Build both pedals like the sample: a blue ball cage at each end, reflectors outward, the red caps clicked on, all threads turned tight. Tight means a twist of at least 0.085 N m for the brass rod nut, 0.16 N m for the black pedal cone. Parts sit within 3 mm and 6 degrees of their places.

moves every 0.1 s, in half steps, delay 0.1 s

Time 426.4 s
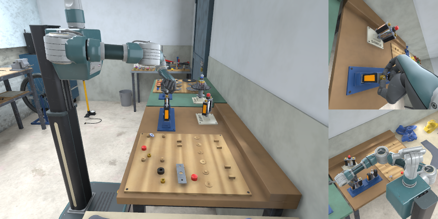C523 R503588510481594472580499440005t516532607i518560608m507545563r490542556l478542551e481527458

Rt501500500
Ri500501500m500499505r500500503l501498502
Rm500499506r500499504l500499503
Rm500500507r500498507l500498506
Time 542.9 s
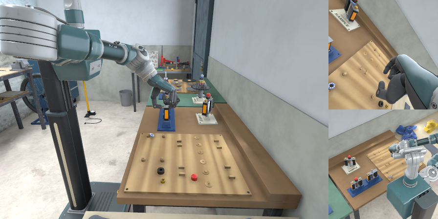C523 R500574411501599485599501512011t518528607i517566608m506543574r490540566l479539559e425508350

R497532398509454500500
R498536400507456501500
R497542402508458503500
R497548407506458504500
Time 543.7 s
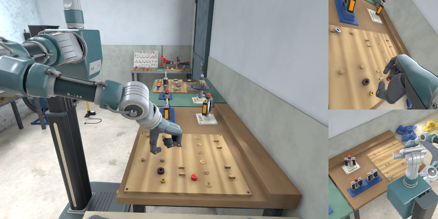C523 R498594370500600498575501566011t518528607i517566608m506543574r490540566l479539559e405519346

R496570473500486500500
R498556490500492500500
R497540499
R499520503
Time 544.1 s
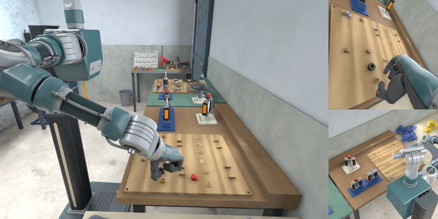C523 R498608362500600500567500575011t518528607i517566608m506543574r490540566l479539559e414520347

hold
R499498503
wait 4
R496496502
hold
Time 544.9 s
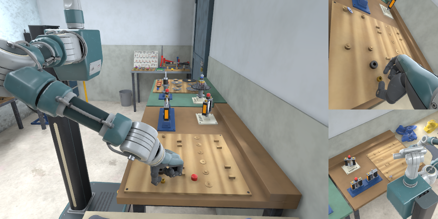C523 R498611362500600500566500575011t518528607i517566608m506543574r490540566l479539559e415521347

hold
hold
R497500503
R497504503
R499508503
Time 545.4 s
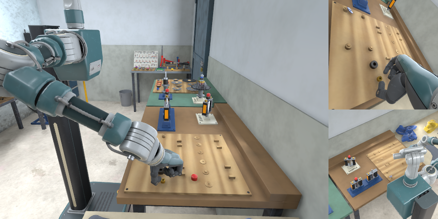C523 R498611362500600500566500575011t518528607i517566608m506543574r490540566l479539559e415521347

R499510503e503510503
R499510503e501510502
R496510502e501512502
R499508503e507504501
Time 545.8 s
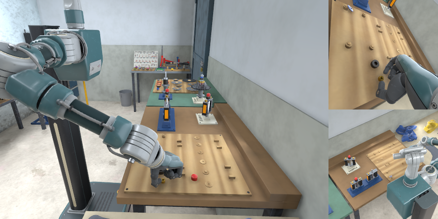C523 R498613362500600500566500575011t518528607i517566608m506543574r490540566l479539559e415523347

R497508503e505506502
R499504503e503502501
R496502502
hold
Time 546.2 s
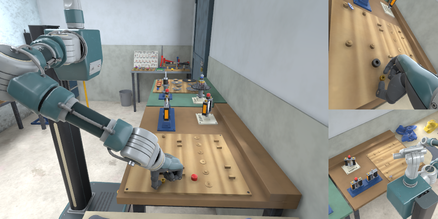C523 R498615362499600500566500575011t518528607i517566608m506543574r490540566l479539559e416523348

hold
Rt500505500i501495500
Ri501494500
Ri501494500
Rt500502500i501494500
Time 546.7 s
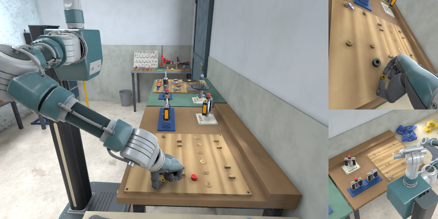C523 R498615362500600500566500575006t518532607i518562608m506543574r490540566l479539559e416523348

Ri501494500
Rt500498499i500499499
Rt500502498i500497497m500500499r500500499l500501499
Rt501506497i501495496m500500497r500500497l501500497
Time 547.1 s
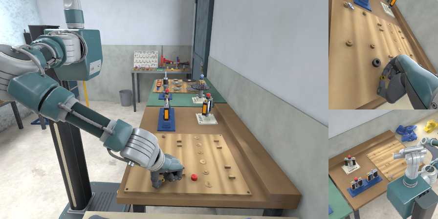C523 R498615362500600500566500575004t517532607i519557609m506543574r490540566l479539559e416523348

Rt501507497i501494497l501500497
Rt501506497i502492496m500500497r500500497l501501497
Rt500507497i501492496m500500497r500500497l501501497
Rm500500497r500500497
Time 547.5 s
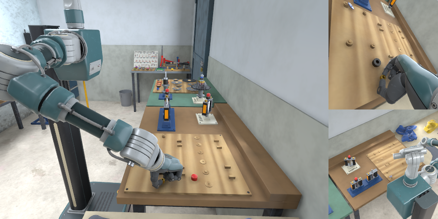C523 R498615362500600500566500575002t518534606i519557608m506543571r490540563l479539556e416523348

Rm500500497r500500497l500500498
R497492503
R498474505m500500497r500501497l500501498
R498454510
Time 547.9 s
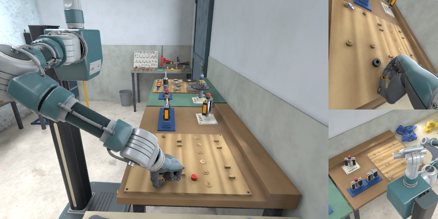C523 R498615362500600500566500575002t518534606i518557608m506543567r490540559l479540553e416523347

R499434522499498498500
R500428542m500501498r499501499l500501499
R502428565500496500500
R501436583
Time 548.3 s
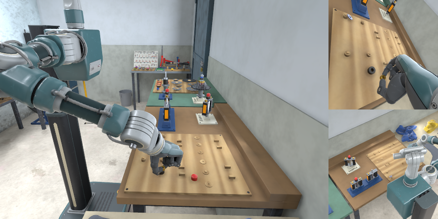C523 R498603367501600499566500575002t518534606i518557608m507544564r490541557l479541552e411521347

R502446596501496502500m500501499r500501499
R502456600500496500500
R504462604500496500500e525490502
R502466605500496500500
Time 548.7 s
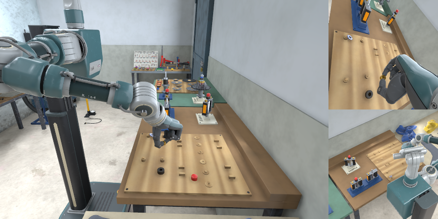C523 R499592385500600499564500577002t518534606i518557608m506545563r490542556l478542551e411520347

R501470607500496500500
R501476607500496500500
R503476607503496501500
R503480607503496501500e561476518
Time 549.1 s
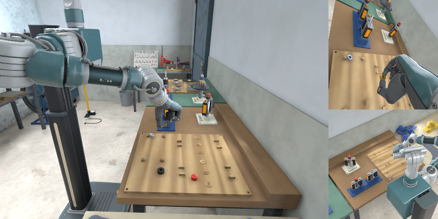C523 R500586406500600499561501579002t518534606i518557608m506545562r490542556l478542551e419518348

R501482607500496500500e567470522
R502482609500494500500e572474526
R500486610e575480534
R501490607500496500500
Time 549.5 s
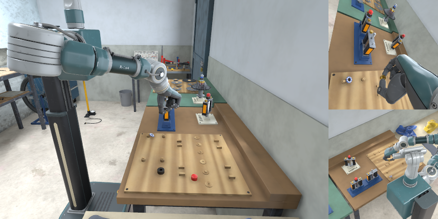C523 R501582428500600499559501581002t517534606i518557608m506545562r490542556l478542551e433513353

R500494606500496500500
R501496598502496499500
R500504586502496499500
R499510564
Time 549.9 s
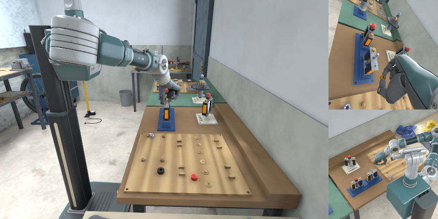C523 R502581450500600499556501583002t517534606i518557608m506545562r490542556l478542551e449510362

R498516538e529500524
R498516519e514502511
hold
R499502503
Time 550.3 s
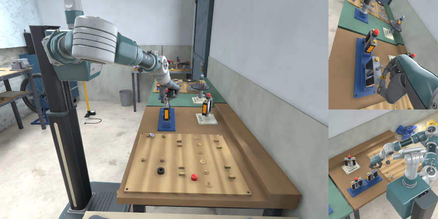C523 R502584459500600500555500583002t517534606i518557608m506545562r490542556l478542551e457510368

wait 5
R499500503
hold
hold
hold
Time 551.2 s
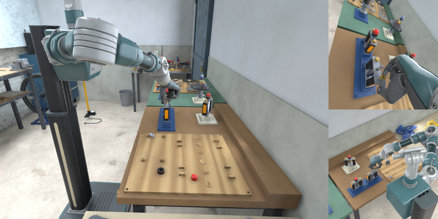C523 R503584459500600500555500583002t517534606i518557608m506545562r490542556l478542551e457510368

R496502502
R497504503
R499506503
R499506503
R498506501
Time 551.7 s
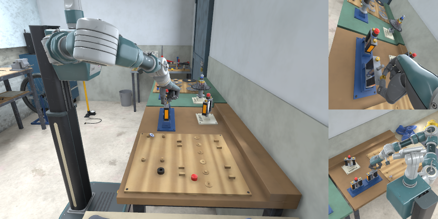C523 R503585459500600500555500583002t517534606i518557608m506545562r490542556l478542551e457511368

R496506502
R499506503
R497506503
R497506503
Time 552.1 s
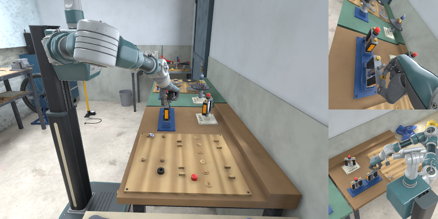C523 R503587459500600500555500583002t517534606i518557608m506545562r490542556l478542551e457511368

R496508502
R498508501
hold
hold
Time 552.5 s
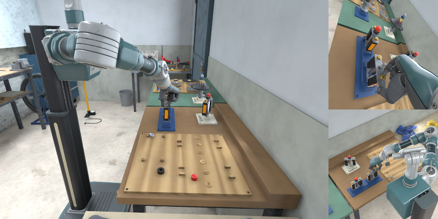C523 R503588459500600500555500583003t518534606i518557608m506545562r490542556l478542551e458512368

R496502502498518501500
R496502502498540501500
R495502503498568501500
R496502502497590499500
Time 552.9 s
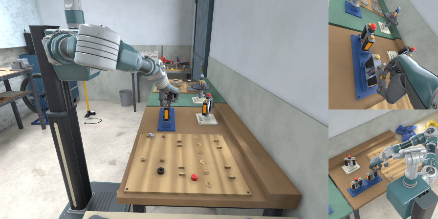C523 R502588459500600500570501572003t517534606i518557608m506545562r490542556l478542551e458514368

R496500502499606498500
R496500502499612498500e544584552
R496500502500616500500e556572573
R495502503500618500500e564544591
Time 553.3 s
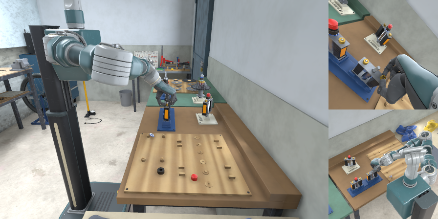C523 R502588458500600500600500506002t517534606i518557608m506545562r490542556l478542551e464525374

R495500504497618499500e568510603
R494500505498616501500e562478606
R495500504497584499500e543466573
R495500504497540499500
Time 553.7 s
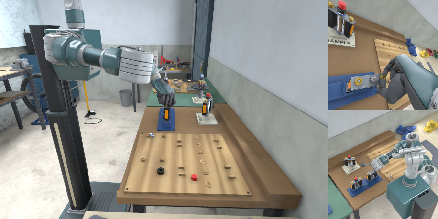C523 R502588458501600500573500432003t517534606i518558608m506545562r490542556l478542551e476528393

hold
hold
R499500503498484501500t502506498e498478492
R499502503498464501500t501503499i501496498e495454485
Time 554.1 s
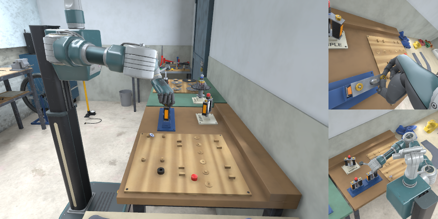C523 R502588458501600499567499426002t517534606i518558608m506545562r490542556l478542551e479526398

R501502502499432503500t499500500i500501500
R501502502499402503500t499499500
R500500500500386500500t500498501i500502500
R500500500502384499500t500497500i500502500
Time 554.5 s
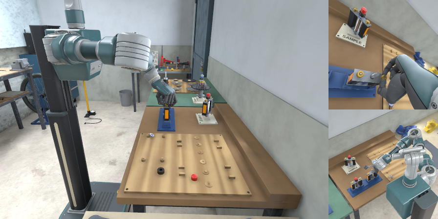C523 R502588458500600498596500471004t517533606i518560608m506545562r490542556l478542551e475518389

R499498503500384500500t500497500e431476413
R500498504500386500500
R500498504503402501500t500501500e456460457
R502500504503420501500
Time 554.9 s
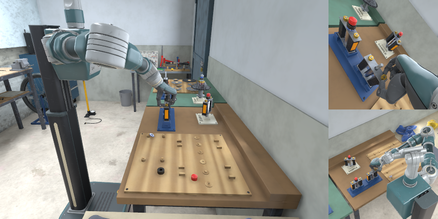C523 R502589458500600498587501550008t517530606i518561608m506545562r490542556l478542551e462513373

R502498504503430501500
R502498504502450499500
Ri500502500m500500501r500500501l500500501
Rm500499505r500498503l501498503
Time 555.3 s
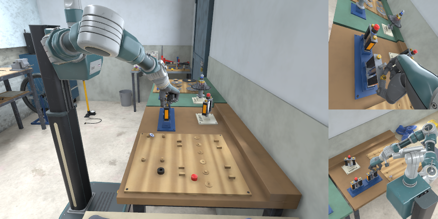C523 R503589459500600499558501581007t517532606i518561608m506545562r490542556l478542551e460505371

R498500501500500500500m500499505
Rm500499505r500498503l501498503
Rm500499505r500498503l500498503
Rt501501500i500499500m500500507r500500506l500500505
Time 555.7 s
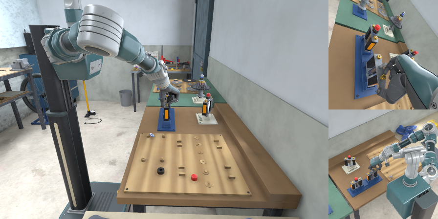C523 R503589459500600499558500581007t517532606i518563608m506544568r490540560l479539555e460504371

R496498502500504500500t500505500i500495500m500500505l500500505
R496498502500510500500i500495500
R495500503498534501500i500495500l500500501e493544485
R495500503498564501500t501500499i501497498e494586483
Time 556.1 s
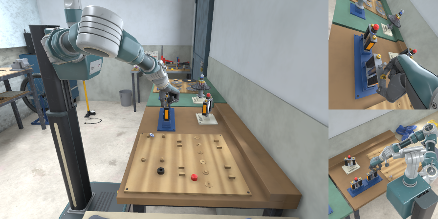C523 R503588458500600499562501578002t517535607i518560609m507543574r490540566l479539560e459505371

R496500500499588498500t501504497i501493496m500500497r500500498l501501498
R498500501499604498500t502510494i502490494r500500497l501500497
R497498503499616498500i502490494m500500497r500500497l501500497e553558557
R497498503499622498500t502511495i502489495m500500497r500500497l501500497e566546580
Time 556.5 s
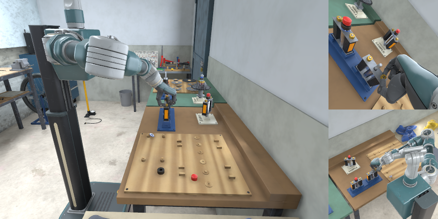C523 R502589458499600499597501525001t517535605i518558607m507544572r490540563l479539557e462520371

R495498504499622498500m500500497r500500497e570528600
R495498504497622499500m500500497r500500497l500500498e568500605
R495500504496614500500i502490494m500500497r500500497l500500498e560466607
R495498504496574500500e537460571
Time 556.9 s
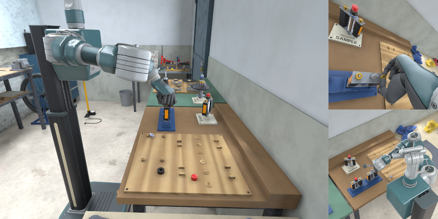C523 R502588458500600500582500442000t517535606i518557608m507544568r490540560l479539554e475526390

R497498503497530499500t502511494m500500497r500501498l500501498
hold
hold
Rm500501498r499501499l500501499
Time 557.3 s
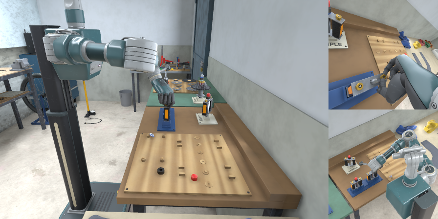C523 R502588458501600499567499425000t518535606i518558608m507544565r490541558l479540552e480521399

R499498503498498501500t501508496i502492496m500501499
R499498503498484501500t500503499i500497499r500500499e498480492
R499500503500466500500t500499500i500501500m500499501r501499501l500499501e493458485
R498500501501432502500t500499500
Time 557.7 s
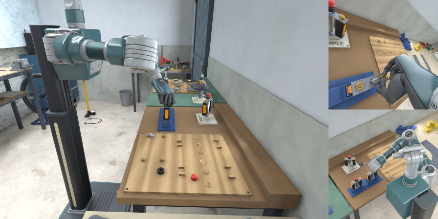C523 R502588458501600498572498431002t518535606i518558608m507545563r490541557l478541552e480520399

R500500500501404502500t500498500i500501500
R500498500500388500500t500497500i500502499
R501498502500384500500t500497501
R499498503500382500500t500498500e431476413
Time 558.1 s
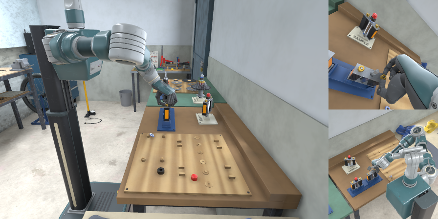C523 R502588458500600498600500491006t518532606i518561608m507544564r491540558l478540553e472513386

R500500504502386499500t500501500i500501500m500500501
R500500504503402501500m500500504r500500502l501500502e457462460
R500498504503418501500
R500498504503428501500m500500502
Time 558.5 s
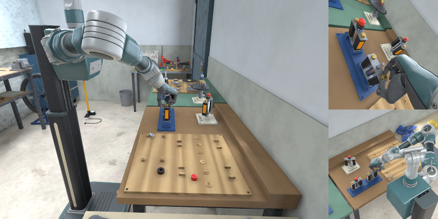C523 R502589458500600498579501562006t518532606i518562608m507543567r491540559l479540554e461507372

R502498504502452499500m500500503r499500502l500500502e500450515
R503496503501478497500t500499500m500500504l500500503
Rm500500505r500500502
Rr500500502
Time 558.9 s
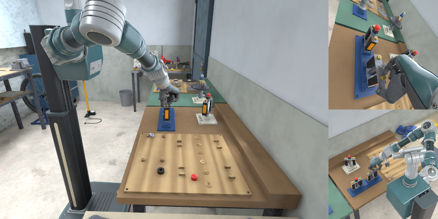C523 R503588459501600499558500582006t518532606i518562608m507543571r490540561l479540556e461498375

Rt500501500i500499500m499500503r500500504l500499503
R496502502500506500500t500505500i500495500
R496502502500512500500e494522487
R494502501499536503500i501495500e489566472
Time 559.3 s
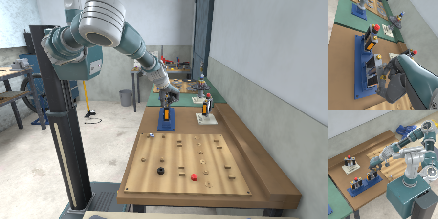C523 R502588459501600499560500580003t518534607i518560608m506543574r490540565l478539560e461498374

R494502501498566501500t500501498i500498498m500501499e492606468
R497500499499590498500t501505496i501494496m500500497r500500498l501501498
R500498500499608498500t502510494i502490494r500500497
R499498503499618498500m500500497r500500497l501500497
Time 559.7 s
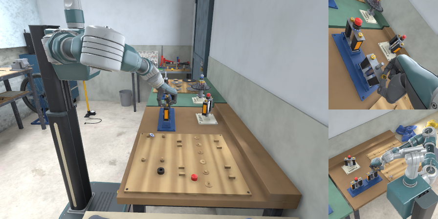C523 R502589458500600499591501542001t518535605i518559607m506543572r490540564l479539559e460514370

R497498503499622498500t501510496i502489495m500500497r500500497l500500497e568536585
R495498503499622498500m500500497r500500497e569518598
R493498503498622501500m500500497r500500497l500500498e564504605
R494498505498612501500t502510495i502489494m500500497r500500497l501501498
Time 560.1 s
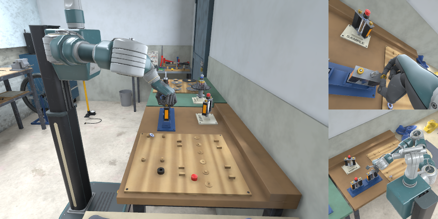C523 R502588458500600500591500459000t517535606i519558608m506543569r490540561l479540555e473521386

R495498504497570499500
Rm501500497r500501498l500501498
R498500501498504501500
hold
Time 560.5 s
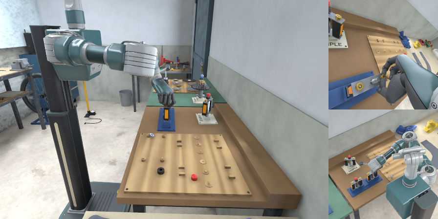C523 R501588458501600499566499425000t517535606i522557608m507543565r491541558l479541553e479524398

Rm500501498r499501499l500501498
R497498503500496500500t502508496i499492495m500501499l500501499
R498498501500482500500t500502499i499498499m500500501r501500500l500500501
R498500501500462500500t500499500i501500500r501499501l500499501
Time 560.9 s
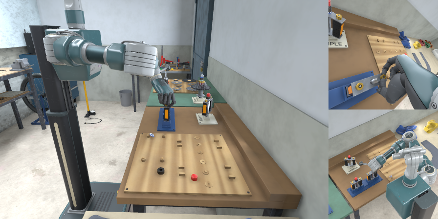C523 R501588458500600499568499426001t517535606i521557608m507544563r490542557l478542551e479524398

R500500500500430500500t500499500i501501500e481424465
R500500500500402500500t500498501i501502500
R501498502500386500500t500497501i500502500e446446417
R498500501501384502500t500497501i500502500
